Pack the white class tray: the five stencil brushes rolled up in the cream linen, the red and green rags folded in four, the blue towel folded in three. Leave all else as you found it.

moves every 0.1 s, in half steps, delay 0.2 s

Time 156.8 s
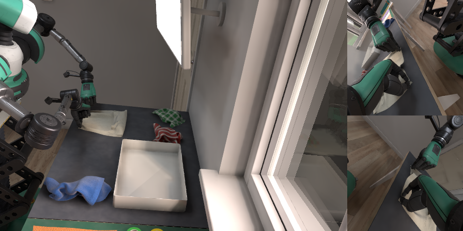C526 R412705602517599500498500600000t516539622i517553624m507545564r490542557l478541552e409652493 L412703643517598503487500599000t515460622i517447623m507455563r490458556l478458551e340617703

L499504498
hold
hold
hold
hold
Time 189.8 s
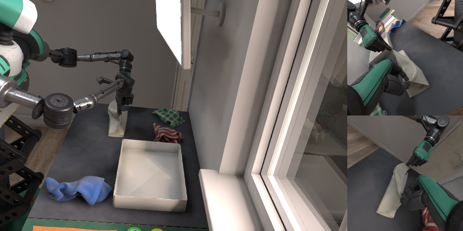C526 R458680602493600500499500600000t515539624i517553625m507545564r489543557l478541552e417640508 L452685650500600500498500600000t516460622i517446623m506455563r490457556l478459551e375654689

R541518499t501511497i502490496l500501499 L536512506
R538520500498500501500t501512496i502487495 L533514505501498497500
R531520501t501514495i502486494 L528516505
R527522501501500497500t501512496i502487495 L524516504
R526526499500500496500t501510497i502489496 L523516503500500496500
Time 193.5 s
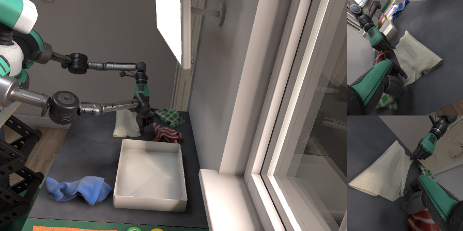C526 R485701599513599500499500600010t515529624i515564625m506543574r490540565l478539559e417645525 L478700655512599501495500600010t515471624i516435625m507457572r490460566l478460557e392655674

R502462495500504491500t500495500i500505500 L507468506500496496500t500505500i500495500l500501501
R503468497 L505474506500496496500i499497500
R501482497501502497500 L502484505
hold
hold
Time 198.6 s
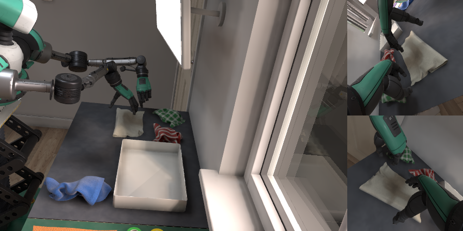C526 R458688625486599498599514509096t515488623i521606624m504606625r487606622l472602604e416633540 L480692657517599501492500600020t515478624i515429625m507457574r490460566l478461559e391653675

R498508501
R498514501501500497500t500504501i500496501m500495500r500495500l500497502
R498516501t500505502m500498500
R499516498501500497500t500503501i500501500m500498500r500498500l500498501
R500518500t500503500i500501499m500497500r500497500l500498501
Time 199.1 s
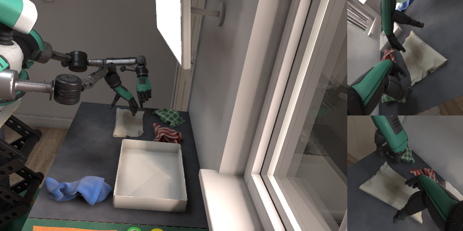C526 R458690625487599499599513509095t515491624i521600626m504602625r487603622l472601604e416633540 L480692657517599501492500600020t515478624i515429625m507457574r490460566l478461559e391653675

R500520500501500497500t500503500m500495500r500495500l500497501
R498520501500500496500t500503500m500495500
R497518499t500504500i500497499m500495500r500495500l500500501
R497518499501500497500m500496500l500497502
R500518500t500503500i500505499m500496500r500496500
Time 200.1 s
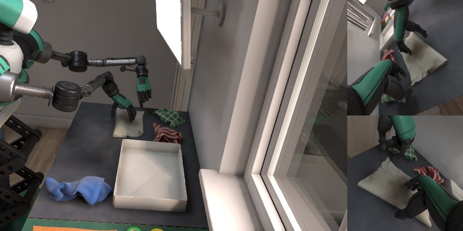C526 R458701625493600499599507509076t515502625i520594627m504592625r488592621l472593608e415640540 L480692657517599501492500600020t515478624i515429625m507457574r490460566l478461559e391653675

R500510500t500502499i500496498
R500504500499500498500t500502500i500504500m500498500
Rt500509501i500500501m500497500
Rt500499500i500496500m501500500
Rt500497500i500494499m500501500
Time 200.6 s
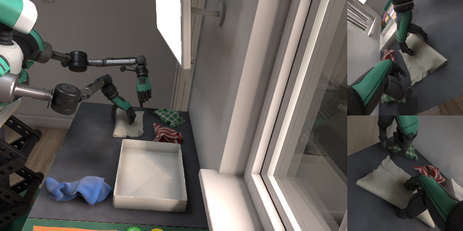C526 R458703625495600499600505508072t515505624i521595626m504589625r488590621l472592608e414643540 L480692657517599501492500600020t515478624i515429625m507457574r490460566l478461559e391653675

Rt500498500i500501499m500499500r500497500l500498501
Rt500501500i500498500
Rt500503500i500499500m500499500r500498500
Rt500507500i500496500m500499500
Rt500500499
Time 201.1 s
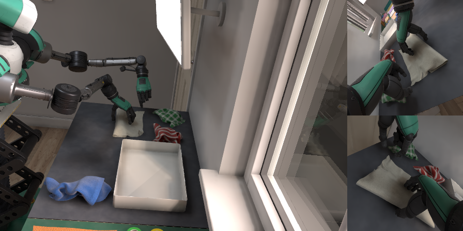C526 R458703625495600499600505508067t515506625i521590626m504587625r488588621l472590609e414643540 L480692657517599501492500600020t515478624i515429625m507457574r490460566l478461559e391653675

Rt500498500
Rt500499500i500501500r500497500l501497500
Rt500506500i500498500m500499500r500494500l501494500
Rt500502500m500498500r500498500l500499500
Rt500502500i500496500m500496500r500498500l500499500
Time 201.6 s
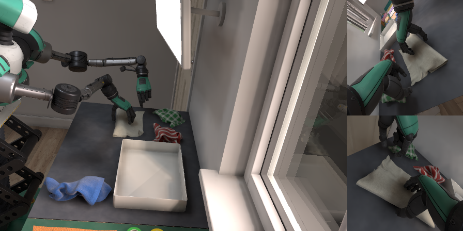C526 R458703625495600499600505508064t515508624i521588626m504587625r488586621l473587609e414643540 L480692657517599501492500600020t515478624i515429625m507457574r490460566l478461559e391653675

Rt500502500i500499500m500499500r500497500l500497500
Rt500508500i500497500m500499500
Rt500502500i500496500m500496500
Rt500502500i500498500m500498500r500497500l500497500
Rt500506499i500496499m500496499r500496500l500496500
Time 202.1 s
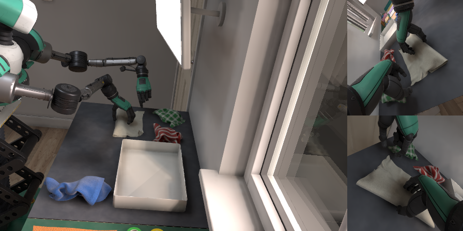C526 R458703625495600499600505508053t515515624i521583626m504584625r488581622l473582609e414643540 L480692657517599501492500600020t515478624i515429625m507457574r490460566l478461559e391653675

Rt500511499i500494500m500496500r500496500
Rt500511499i500494500m500496500r500497500l500497500
Rt500508499i500495500m500496500r500496500l500496500
Rt500504500m500496500r500495500l500496500
Rl500496500
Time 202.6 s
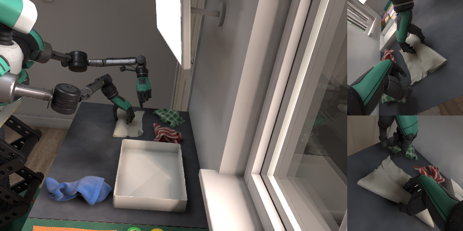C526 R458703625495600500600505508040t515523624i521577625m504578625r488576622l473577609e414643540 L480692657517599501492500600020t515478624i515429625m507457574r490460566l478461559e391653675

R499502498i500496500m500497500r500497500
Rt500506499i500496500m500497500r500497500l500498500
Ri500495500r500497500
Ri500495499m500497499r500497500l500498500
Rt500507499
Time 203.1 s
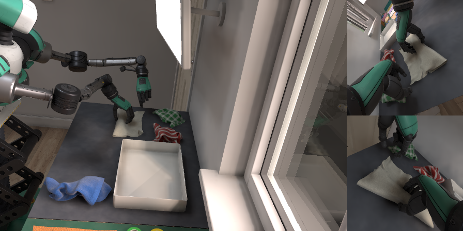C526 R458703625495600500600505508039t515522624i521576626m504575626r488572622l472572609e414643540 L480692657517599501492500600020t515478624i515429625m507457574r490460566l478461559e391653675

Rm500497499
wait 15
R497504499499500498500
R497504499501500497500
R497504499501500497500t500507499
R498504501501500497500t500503499i500498500m499500500r500501500l500503500
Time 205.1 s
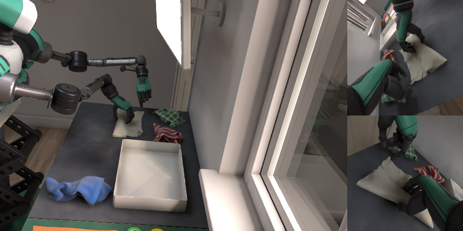C526 R458703625496600499600504508038t515522624i521575625m504574625r488571622l472571609e414643540 L480692657517599501492500600020t515478624i515429625m507457574r490460566l478461559e391653675

R500504500500500496500t500496500i500503500m500504500r500506500l500508500e497512499
R497506499500500496500t500491500i500506500m500507500r500510499l501510500e497518497
R497508499499500494500t500491500i500506500l500508500e496518495
R500506500501500493500l500505500
R498504501501500493500t500498500i500501500r500502500l500503500
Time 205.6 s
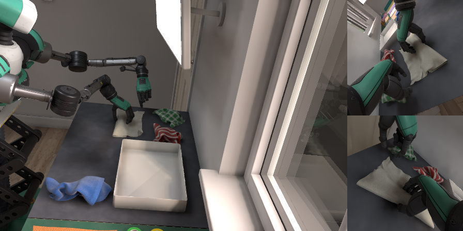C526 R458704625499600500600501508046t515517624i521578625m504578625r488577622l473578610e414645539 L480692657517599501492500600020t515478624i515429625m507457574r490460566l478461559e391653675

R497504499
hold
hold
hold
R500504500t500502500i500499500r500496500l500496500
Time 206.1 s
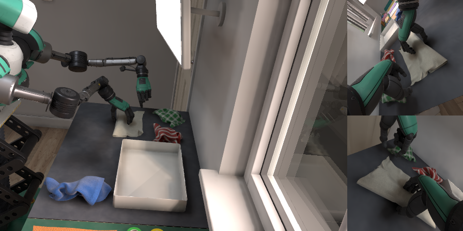C526 R458704625503600500600497508053t515513624i521581625m504581625r488582621l473584609e414647538 L480692657517599501492500600020t515478624i515429625m507457574r490460566l478461559e391653676

Rt500506500i500497500m500499500r500494500l500494500
Rt500511499i500495500m500498500
Rt501513499i500494500m500497500
Rm500497500r500497500l500498500
Rt501510499i500494500m500496500r500497500l500497500
Ri500493499m500496500r500497500l500497500
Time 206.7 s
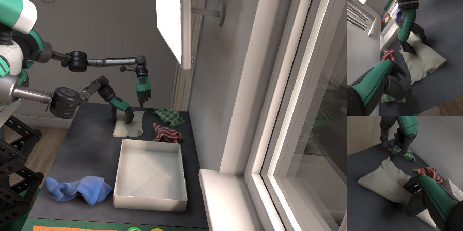C526 R457704625503600500600497508044t515520624i521578625m504579625r488576621l473578609e414647538 L480692657517599501492500600020t515478624i515429625m507457574r490460566l478461559e391653676

Rr500496500l500497500
Rt500510498i500493499m500496499
Ri500493499r500496500
Rt500511498l500499500
hold
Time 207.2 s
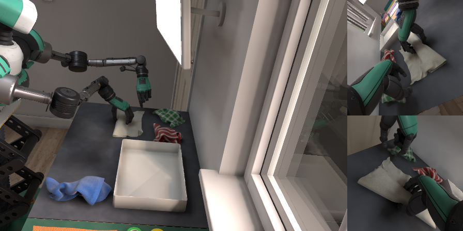C526 R458704625503600500600497508042t515520624i521577625m504577625r487574622l472574609e414647538 L480692657517599501492500600020t515478624i515429625m507457574r490460566l478461559e391653676

Ri500493499
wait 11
R499500498
R499496498
R500492500
R500488500i500493499
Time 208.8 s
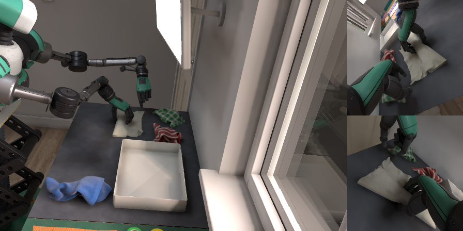C526 R457704625503600500600497508041t515520624i521577625m504576625r487574622l472573609e414647538 L480692657517599501492500600020t515478624i515429625m507457574r490460566l478461559e391653676

R500484500
R500486500t501508499m500498500r500498499l500499500
R500488500t500502500m500498500l500498500
R500484500t500501500i500498500m500497500r500499500l500497500
R499480498t500503500i500497500m500497500l500497500
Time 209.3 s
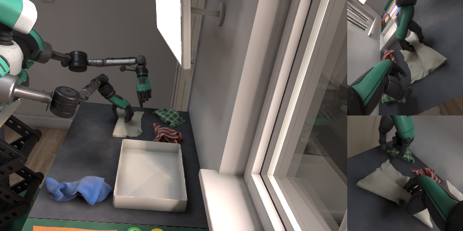C526 R458701625503600500600497508028t516529623i521571624m504574624r488571621l472573609e414645538 L480692657517599501492500600020t515478624i515429625m507457574r490460566l478461559e391653676

R497478497501500497500t500505499i500496500m500497500
R498476496t500505499i500496500r500499500l500498500
R498474495500500496500t500504499i500497500m500497500l500497500
R496474495t499494502i500501501m500500501r500498500
R497484497t499496503i500498501m500497501r500495500l500494500
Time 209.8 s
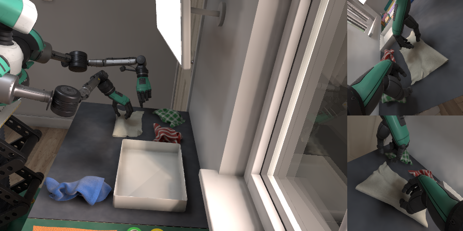C526 R457695624505600501600495508018t516534622i521565624m504569624r488569621l472569610e415643536 L480692657517599501492500600020t515478624i515429625m507457574r490460566l478461559e391653676

R499494498t500498502m500496501l500494500
Rt500502501i500495500m500495500r500495500l500494500
Rt500505500i500495500m500494500r500495500l501494500
Rt500505500i500495500m500494500r500495500l501494500
Rt500505500i500495500m500495500r500495500l500494500
